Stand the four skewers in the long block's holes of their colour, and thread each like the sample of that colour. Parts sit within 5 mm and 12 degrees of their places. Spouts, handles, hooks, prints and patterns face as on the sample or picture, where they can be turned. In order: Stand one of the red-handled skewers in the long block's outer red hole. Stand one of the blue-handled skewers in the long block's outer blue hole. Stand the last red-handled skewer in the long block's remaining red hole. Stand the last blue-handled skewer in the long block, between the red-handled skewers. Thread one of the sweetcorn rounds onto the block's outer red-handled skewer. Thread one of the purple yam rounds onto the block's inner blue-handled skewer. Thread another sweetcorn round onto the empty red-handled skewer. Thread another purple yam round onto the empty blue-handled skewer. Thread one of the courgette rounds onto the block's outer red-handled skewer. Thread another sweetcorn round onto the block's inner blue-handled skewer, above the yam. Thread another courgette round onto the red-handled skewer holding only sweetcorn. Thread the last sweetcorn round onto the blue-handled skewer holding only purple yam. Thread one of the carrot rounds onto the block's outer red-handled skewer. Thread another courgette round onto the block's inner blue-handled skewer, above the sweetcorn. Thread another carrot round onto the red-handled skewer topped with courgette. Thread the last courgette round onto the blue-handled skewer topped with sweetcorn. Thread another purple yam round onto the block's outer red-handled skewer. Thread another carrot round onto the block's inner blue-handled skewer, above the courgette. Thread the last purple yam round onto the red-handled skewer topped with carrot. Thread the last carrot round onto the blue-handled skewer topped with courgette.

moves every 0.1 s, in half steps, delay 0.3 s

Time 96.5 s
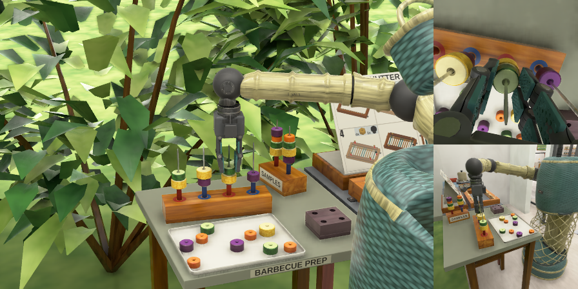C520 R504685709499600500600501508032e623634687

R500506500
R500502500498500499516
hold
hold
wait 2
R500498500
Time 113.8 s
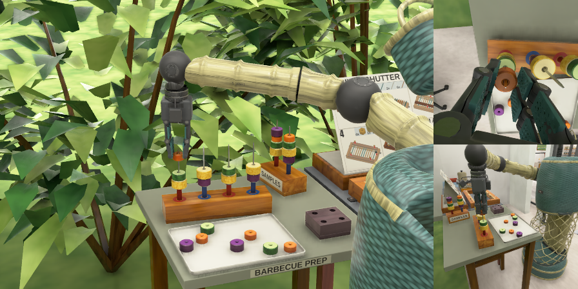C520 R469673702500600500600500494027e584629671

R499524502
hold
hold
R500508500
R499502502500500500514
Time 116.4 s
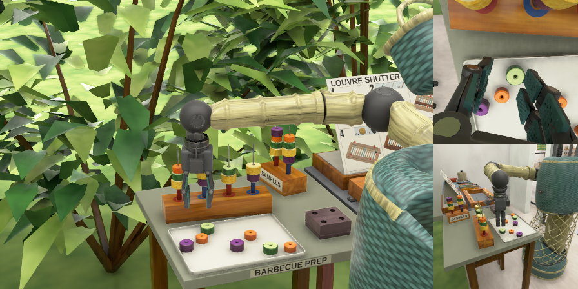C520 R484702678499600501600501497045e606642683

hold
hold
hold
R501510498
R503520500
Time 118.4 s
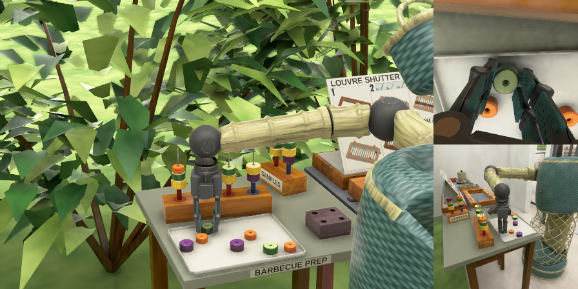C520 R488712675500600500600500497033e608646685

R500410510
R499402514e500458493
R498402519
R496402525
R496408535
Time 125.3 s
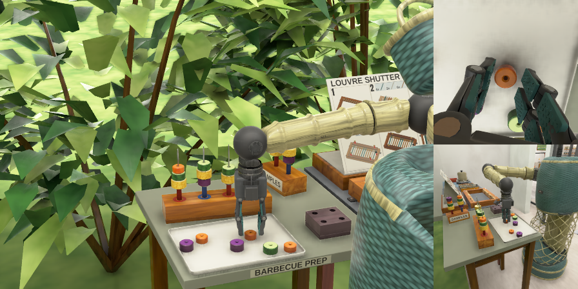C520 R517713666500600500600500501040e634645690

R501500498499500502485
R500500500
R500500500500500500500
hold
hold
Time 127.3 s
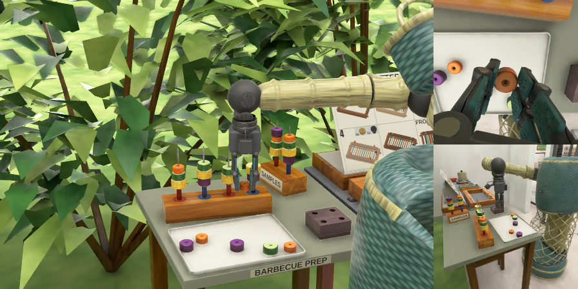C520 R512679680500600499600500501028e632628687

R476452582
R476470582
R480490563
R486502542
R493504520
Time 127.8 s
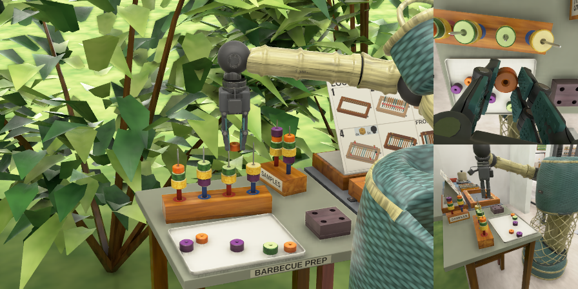C520 R507662701500600499600500501028e623622684

R498502506
hold
hold
R501508498e502510504
R500514497e502514504
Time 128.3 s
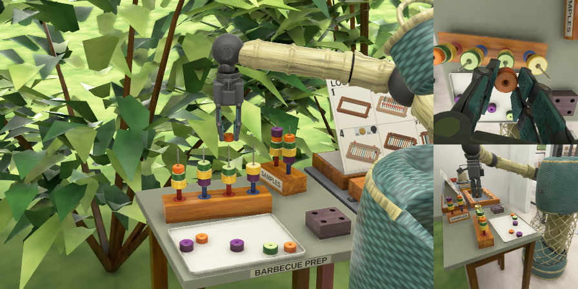C520 R504661709500600500600500501028e620622683

R498518499
R498520499
R500530497
R501540498
R500562500
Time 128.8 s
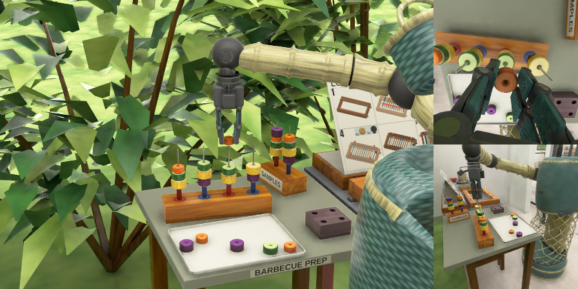C520 R504665709500600500600500501028e620625684

R498576503
R499574502
R500562500
R500548500
R499540502
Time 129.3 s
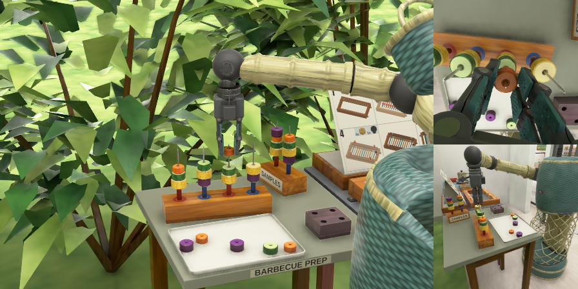C520 R504673709500600500600500501028e621629686

hold
hold
hold
R502522501
R502526501
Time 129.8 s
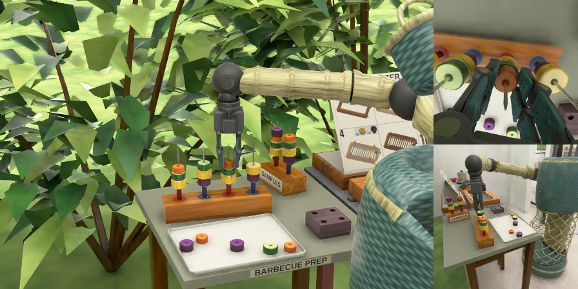C520 R504681709500600500600500501028e622633686

hold
hold
R499524502
hold
R499520502
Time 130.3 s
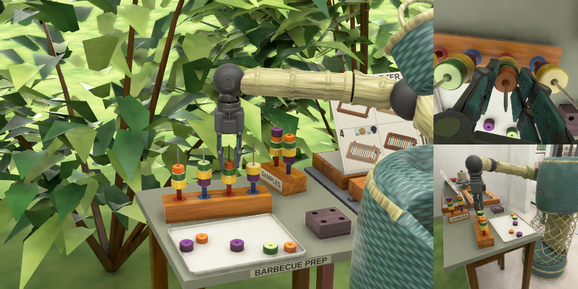C520 R504682708499600500600501501028e622633687

R499512502
R499502502500500500514
R500500500
hold
hold
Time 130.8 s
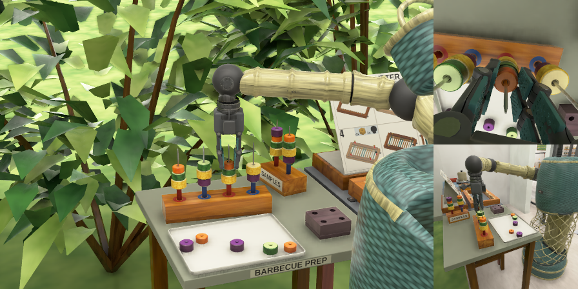C520 R504682709500600500600500501033e622633687

hold
hold
R500486493
R502470484
R505452464500494500500
R511444443500486500504
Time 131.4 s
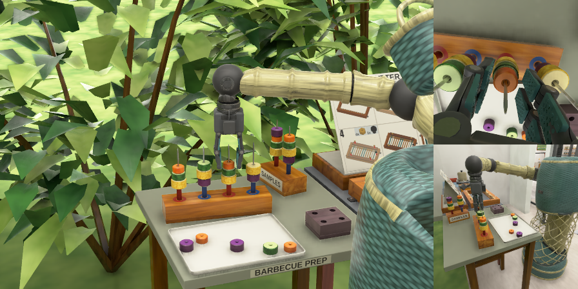C520 R504682709500600500600500501042e622632686

R519458429500478500500e522484501
R525480424500470500500
R527504428498464499500
R525516437498464499500
R523526440498464499500
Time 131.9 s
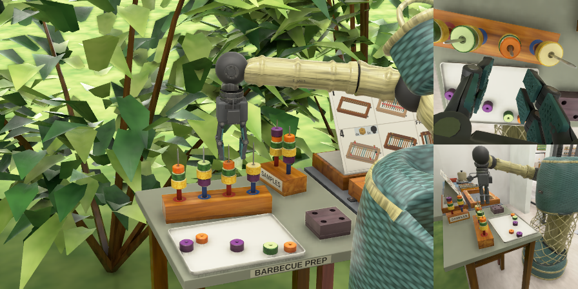C520 R507670695499600501599501514046e628627686

R523530447498464499500
R521534453498464499500
R519536454498464499500
R519536454498464499500
R520536457498466499500
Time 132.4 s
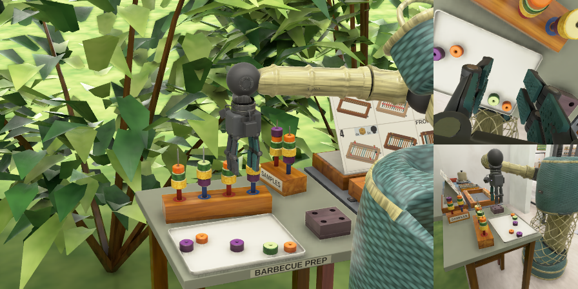C520 R513675680500600501590500543046e633629688

R521538458500466500500e514534508
R520540460500464500500e514536508
R519542459497464500500e511528506
R520544457498464499500e509524504
R521546456500466500500
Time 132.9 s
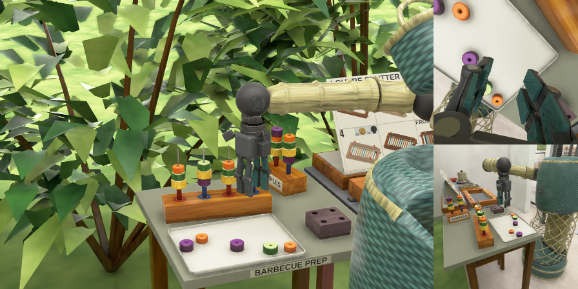C520 R519686667500600501569500573046e638638690

R522550454500466500500
R522554451498468499500
R521556448498470499500
R517544458500478500500
R512528471500486500500
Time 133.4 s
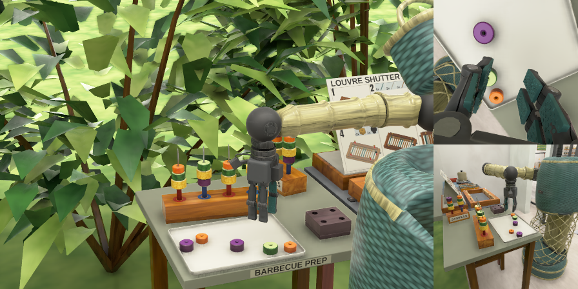C520 R525699655500600501541500591046e640645691

R505514486
R501504496
Re502510501
hold
hold
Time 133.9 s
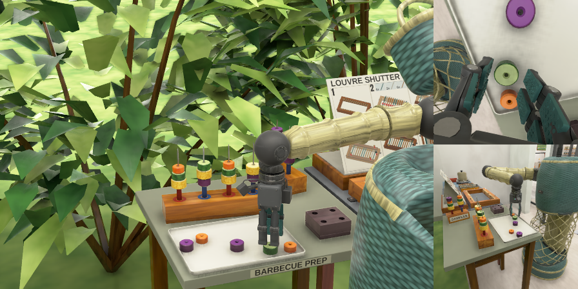C520 R528708647500600500527500596046e640648691

R499510502
R499520502
R502526501
R500526500
R501516498
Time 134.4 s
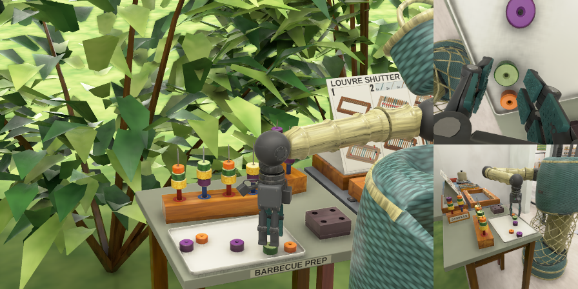C520 R528709647500600500527500596046e640650691

hold
R500500500
R500500500500500500484
hold
hold
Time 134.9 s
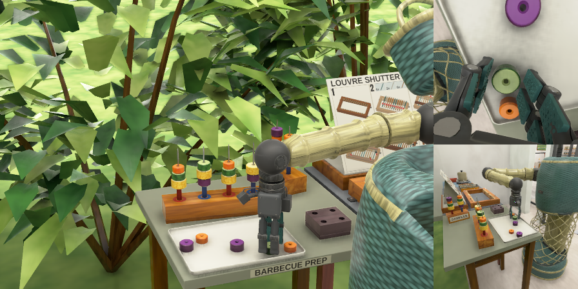C520 R529713647500600500527500596046e640652692

hold
hold
hold
R497486500
R498468503
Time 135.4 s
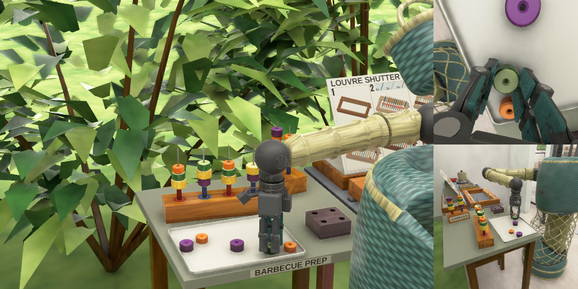C520 R529713647500600500527500596032e640652692

R499444512500504500500
R497426523500510500500e511464498
R494416541500518500500e508460496
R493418552498524499500e511458496
R493420562500528500500e512454494
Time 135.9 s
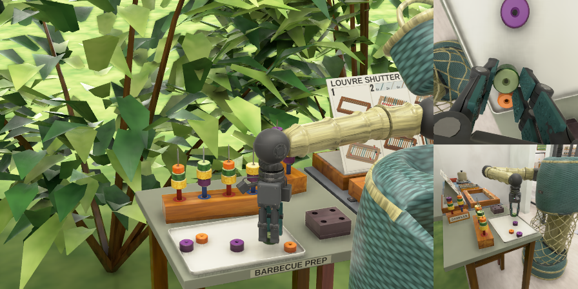C520 R528704649500600500529500596032e641648691

R493424565500532500500e509460494
R492428567500534500500e509464494
R492434570500534500500e505466494
R491440568501534498500e498468493
R491444571503534500500
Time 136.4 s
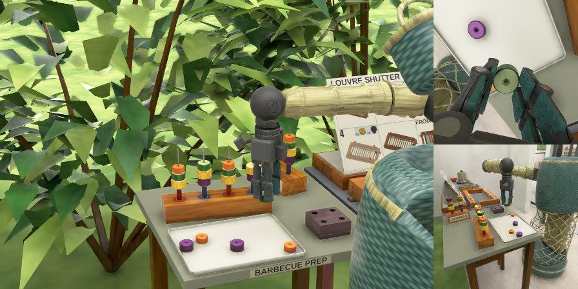C520 R526681667500600499555501583032e644635690

R490448576502534501500
R492452584500534500500
R490458590501532498500
R488466592503530500500
R488478589503526500500
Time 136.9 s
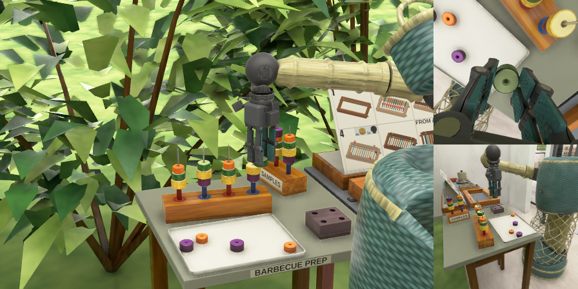C520 R525667685500600499577501564032e644628688

R492486584502520501500
R493496562502512501500
R495502539503508500500
R497502518
hold
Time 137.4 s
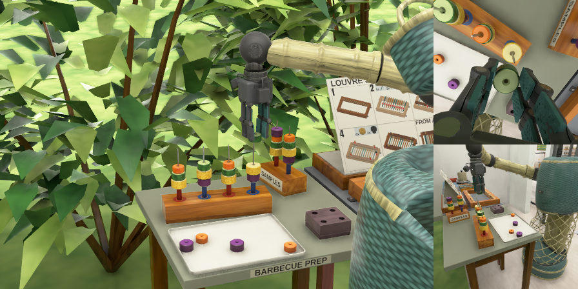C520 R522660710500600499590501543032e638624687

R500500500
hold
R500502500
R498508499e503512502
R500514497
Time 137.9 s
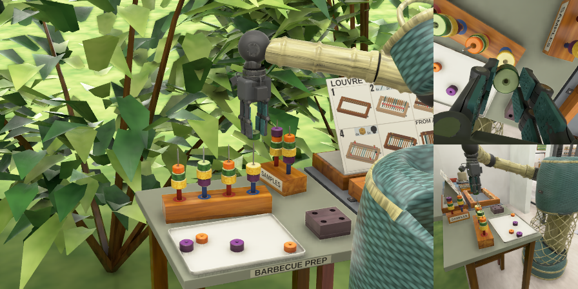C520 R522660712500600500591500541032e637624687

R500518497
R498518499
R498528499
R501538498
R501552498
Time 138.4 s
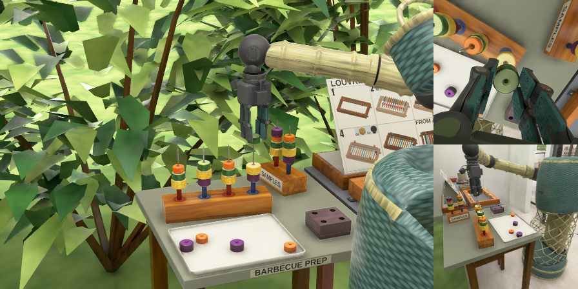C520 R522664712500600500591500541032e638626687

R500560500
R499556502
R499546502
R500536500
R503526500
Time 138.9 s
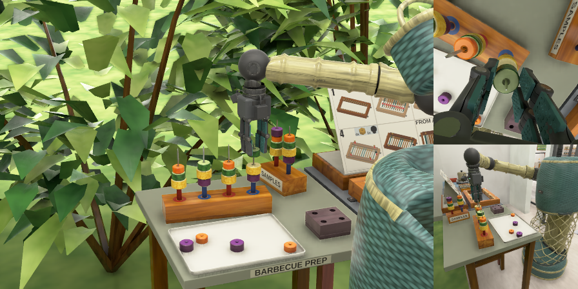C520 R522675712500600500591500542032e639632689

R502516501
hold
hold
R500504500500500500516
R500502500
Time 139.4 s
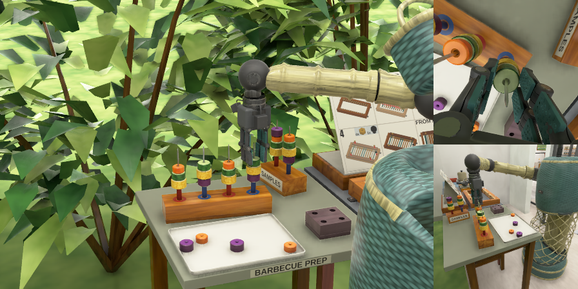C520 R522680712500600500591500542032e639634689

hold
hold
hold
hold
hold
R502486494
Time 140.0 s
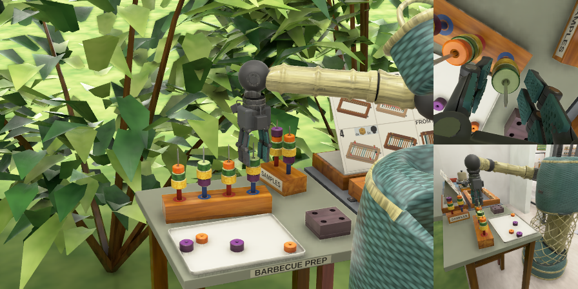C520 R522680712500600500591500542048e639634689

R504470485
R503450467500502500500
R496442449500506500496e499474494
R479460434500512500500
R464490425500516500500
R450520424498520499500
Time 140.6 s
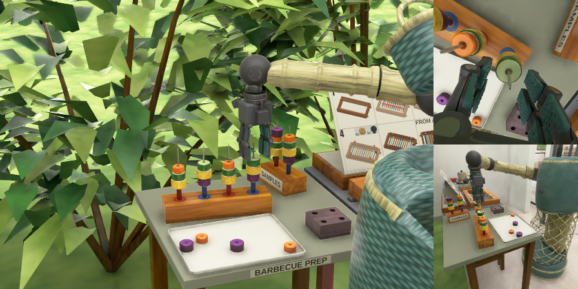C520 R522672707500600500591500540048e640629688

R443540427498524499500
R439554434500528500500
R440560437500530500500
R440564440500532500500
R441564443499532502500e445528493
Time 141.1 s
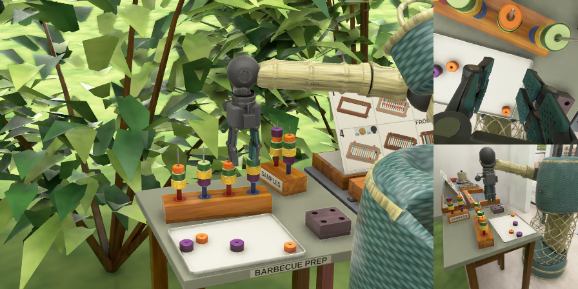C520 R510675687500600500597500523044e628628687

R441562443499530502500e442530491
R442564441500530500500e437528487
R440562440502528501500
R439558439502526501500
R441550438500522500500
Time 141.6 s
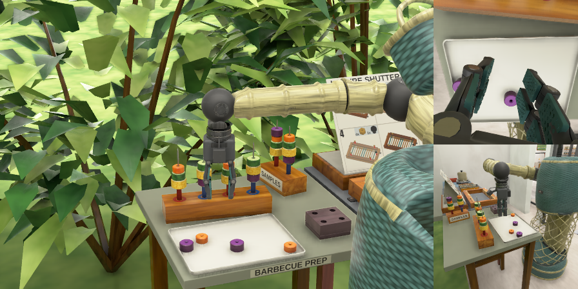C520 R494692671500600500600500493044e611635684

R446542442499518502500
R461528453500512503500
R474516468502506501500
R489504484
hold
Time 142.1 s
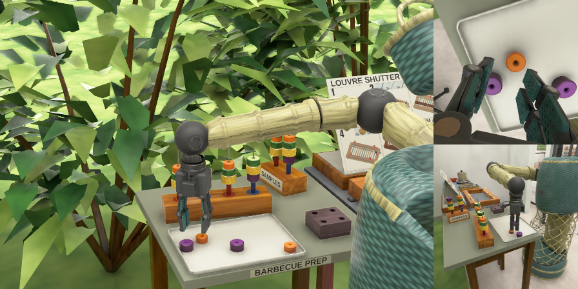C520 R478706655500600500596500472044e595640679

hold
hold
R496508499
R492518497
R495526496
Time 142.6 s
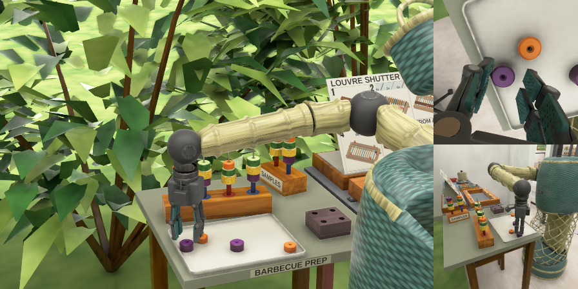C520 R476708652500600501595500470044e593640678

R500528500
R502518501499500502500
hold
hold
R498498499500500500484
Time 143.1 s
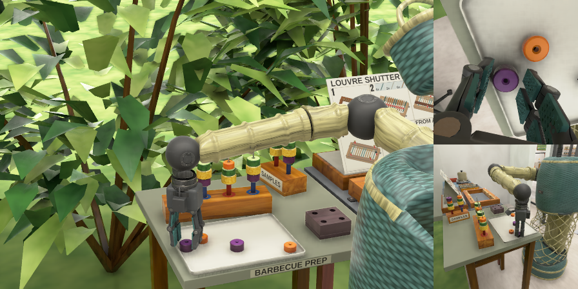C520 R475713652500600500596500470044e592643678

hold
R500500500
hold
hold
R500500500500500500495
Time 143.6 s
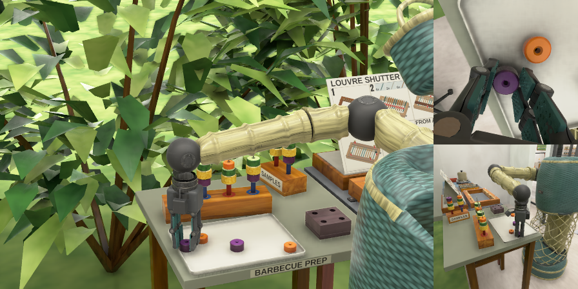C520 R475713652500600500596500470032e592643678

hold
hold
R500486500
R500470500
R500446507
R498426519500498500500
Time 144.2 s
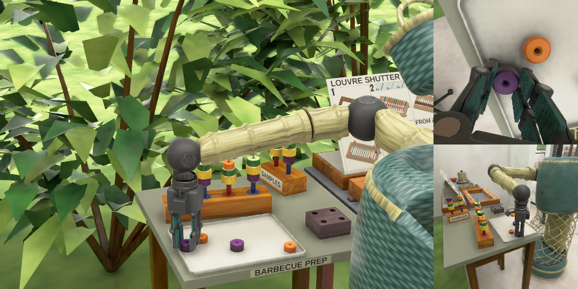C520 R475712652500600500596500470031e592643678

R496416532500494500500
R494412541500492500500e504466495
R494412548501490498500e500468493
R493418552501490498500
R492422557500490500500
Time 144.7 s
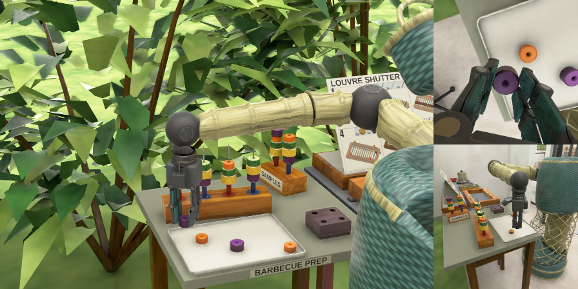C520 R474693658499600500597501474031e594634677

R490422563500488500500
R491428568500488500500
R490432573502488501500
R489442577502490501500
R490450583503490500500
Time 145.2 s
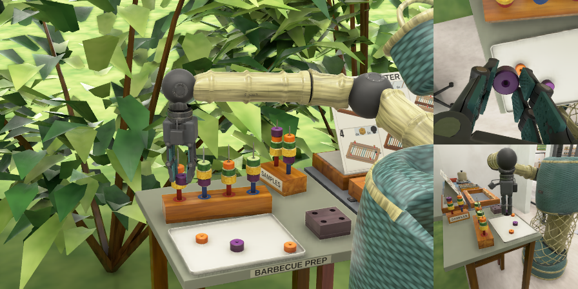C520 R472671675500600499599500484031e592626674

R489468584503492500500
R489484577503494500500
R493496560502496501500
R495504539502498501500
R497506518
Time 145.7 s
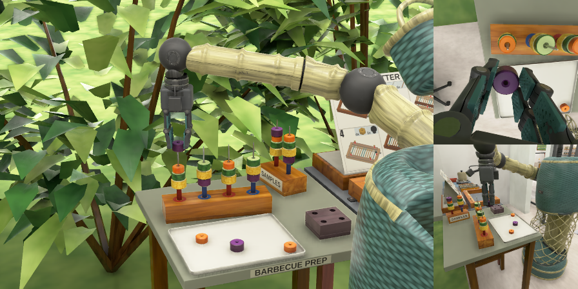C520 R469660697500600499600500493031e585623669

hold
hold
hold
R502506501
R500512500
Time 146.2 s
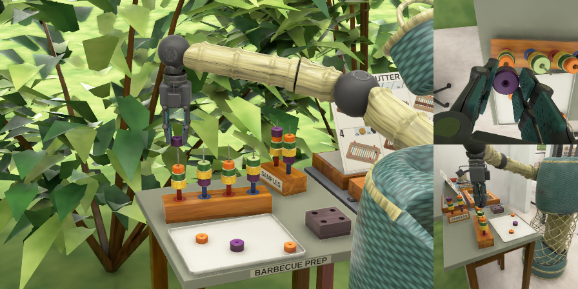C520 R469660702500600500600500494031e582624668

R500516500
R500518500
R501522498
R501530498
R498546499
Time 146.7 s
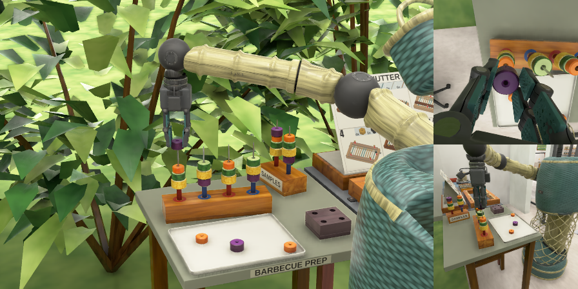C520 R469664702500600500600500494031e583625669

R497560500
R496560502
R499552502
R500542500
R499534502
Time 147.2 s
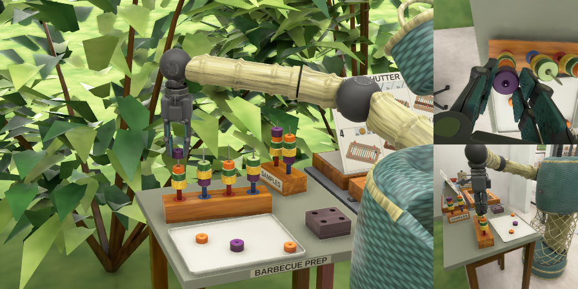C520 R469672702499600500600501494031e584629671

R499528502
hold
hold
R499516502
R499514502
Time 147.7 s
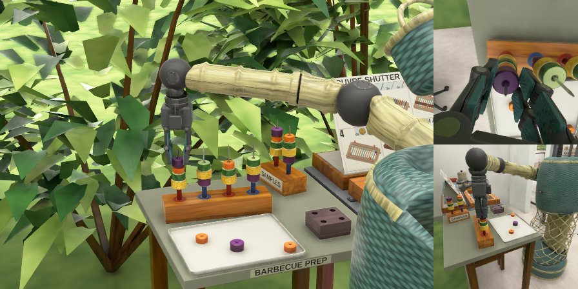C520 R469676702499600500600501494031e585631672

R499508502
R499502502500500500514
hold
R500500500
R501498498
hold
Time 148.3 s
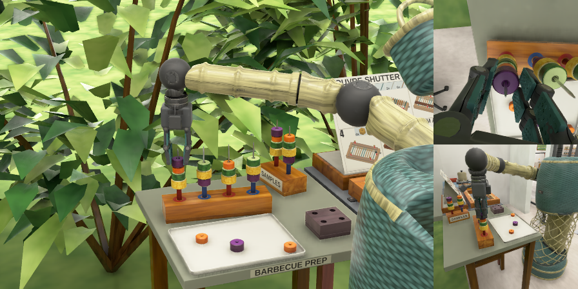C520 R469676702499600500600501494046e585631672

hold
hold
R500488493
R501476486
R504466468
R508468453500500497494
